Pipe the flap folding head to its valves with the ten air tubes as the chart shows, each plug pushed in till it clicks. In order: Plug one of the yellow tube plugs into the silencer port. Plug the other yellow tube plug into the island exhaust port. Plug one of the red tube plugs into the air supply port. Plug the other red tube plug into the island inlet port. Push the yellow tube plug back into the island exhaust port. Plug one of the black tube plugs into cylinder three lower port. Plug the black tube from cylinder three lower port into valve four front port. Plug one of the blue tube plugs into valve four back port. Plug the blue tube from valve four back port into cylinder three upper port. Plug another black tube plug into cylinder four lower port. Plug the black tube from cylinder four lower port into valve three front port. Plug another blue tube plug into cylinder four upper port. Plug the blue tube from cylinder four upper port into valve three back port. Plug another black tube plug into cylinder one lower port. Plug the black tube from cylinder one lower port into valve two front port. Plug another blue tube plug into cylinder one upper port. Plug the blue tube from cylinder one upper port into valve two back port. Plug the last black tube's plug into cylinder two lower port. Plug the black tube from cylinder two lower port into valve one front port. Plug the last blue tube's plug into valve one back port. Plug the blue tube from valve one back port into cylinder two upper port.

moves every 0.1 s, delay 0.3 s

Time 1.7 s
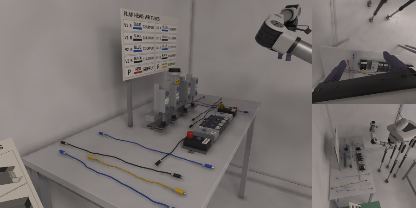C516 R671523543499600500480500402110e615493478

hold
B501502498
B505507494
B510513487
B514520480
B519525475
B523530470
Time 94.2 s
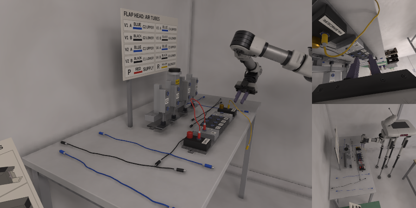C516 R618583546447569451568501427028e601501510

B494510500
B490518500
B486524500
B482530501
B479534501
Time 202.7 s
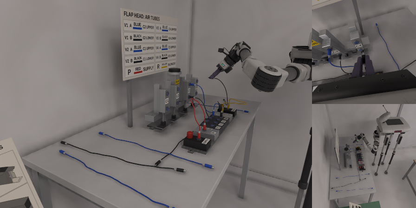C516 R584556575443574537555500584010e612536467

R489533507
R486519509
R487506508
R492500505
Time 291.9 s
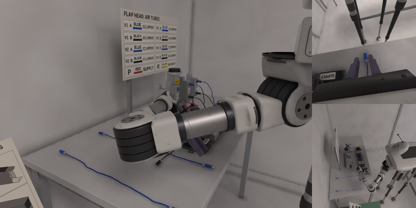C516 R546599429559574467451500413028e492551360

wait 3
R505507496500501500490
R510516492500502500500
R509520492
R506519495
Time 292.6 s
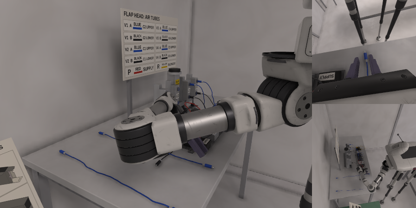C516 R546599429558574467451500413028e492552359

R503516498
R501512500
R500506500
hold
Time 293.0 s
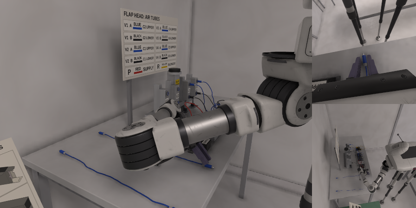C516 R550607426558574466450500413018e493556358

hold
R500501500500501500482
hold
hold
hold
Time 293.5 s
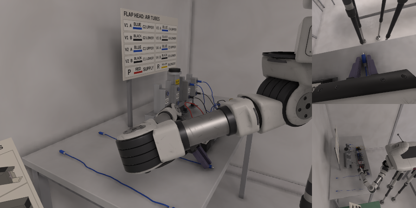C516 R550609426558574466450500413018e493556358

hold
hold
R500495500
R500484500
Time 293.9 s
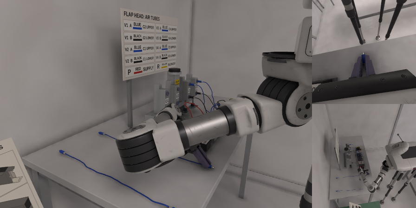C516 R550609426558574466449500414010e493556359

R500469500
R500456500
R500461500500500500500
R500480500
R500495500
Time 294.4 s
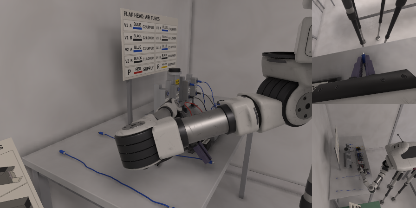C516 R550600426558574466449500414010e492550359

hold
R500500500
R497500502500497500500
R493499506500493500500
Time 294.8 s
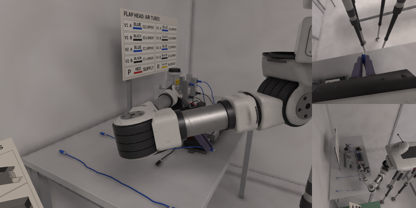C516 R550592426557574466449500414010e491548359

R488499510500488500500
R484499513500484500500
R481499514500482500500
R480498515501481500500
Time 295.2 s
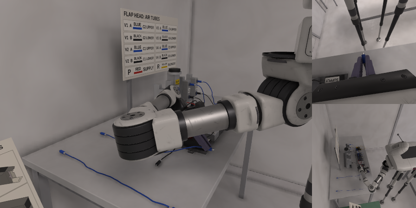C516 R548592428560574470455500410010e492548356

R480498515500481500500
R480499515500482500500
R480499516500481500500
R480498516500481500500
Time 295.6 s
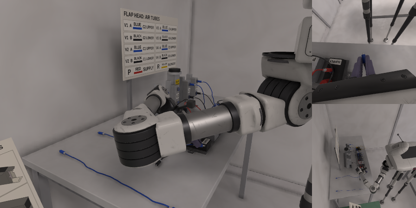C516 R540591434566574488481500402010e493548350

R479498515500481500500
R479499515500482501500
R479499515500482501500
R479498515500481500500
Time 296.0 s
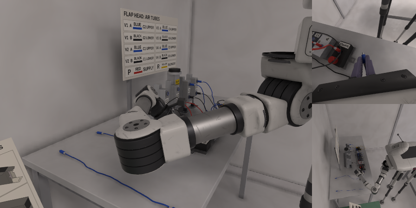C516 R531591441567574506509500400010e495549346

R479497515501481500500
R481496514501481500500
R484494514500481500500
R486493513500482500500
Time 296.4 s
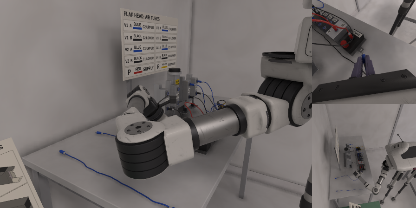C516 R523590446563575522533500406010e496549343

R488491512500482500500
R490488512500481500500
R492486512500481500500
R494485511500481500500
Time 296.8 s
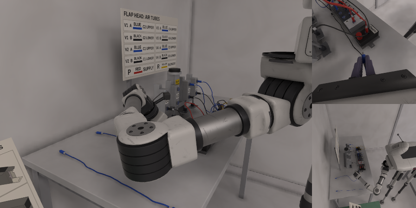C516 R515587453553574540560500420010e497546339

R496483510501482500500
R499481509501482500500
R501480508500481500500
R502479508500481500500
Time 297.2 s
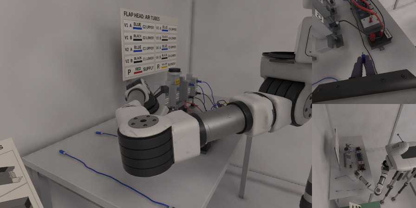C516 R512581458540575553580500441010e498540336

R503479508500482500500
R504480508500482500500e502463502
R504482509500481500500e502461505
R504484509500481499500e503461508
